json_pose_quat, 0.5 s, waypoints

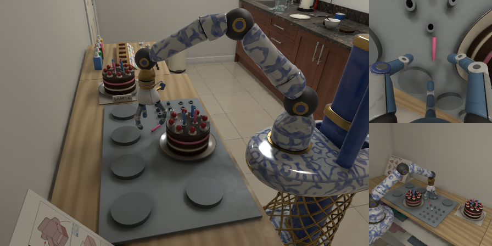R 568 -189 65, 0 0 -100, -24 97 0, 79, tips 0 -48 147, 41 24 147, -41 24 147. Base. Camera 631 716 645, -19 -82 -55, -98 21 2
{"arm": {"position": [0.568, -0.189, 0.065], "rotation": [0.002, -0.123, 0.992, 0.000], "gripper": 0.079, "thumb": [0.000, -0.048, 0.147], "index": [0.041, 0.024, 0.147], "middle": [-0.041, 0.024, 0.147]}, "base": [0.000, 0.000, 0.000]}

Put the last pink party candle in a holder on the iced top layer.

{"arm": {"position": [0.568, -0.189, 0.064], "gripper": 0.142, "thumb": [0.000, -0.081, 0.147], "index": [0.071, 0.041, 0.147], "middle": [-0.070, 0.040, 0.147]}}
